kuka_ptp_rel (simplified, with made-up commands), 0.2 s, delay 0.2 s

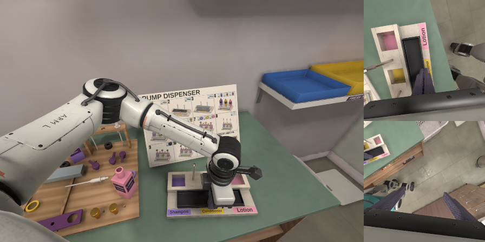R joints 17 116 10 112 -55 104 -155, 297 -412 387, 0 0 -100, 0 -100 0, 128. L joints 87 20 -108 100 83 -72 20, 407 53 38, 0 1 -100, -88 -47 0, 2. Torso joints 395. Base. Head 26 38. Camera 148 38 577, 71 34 -62, 44 -90 0

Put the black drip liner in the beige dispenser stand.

L: PTP_REL {A1 0.18, A2 -0.11, A3 0.20, A4 -0.01, A5 0.23, A6 -0.23, A7 0.02}
L: GRIP(0.0)
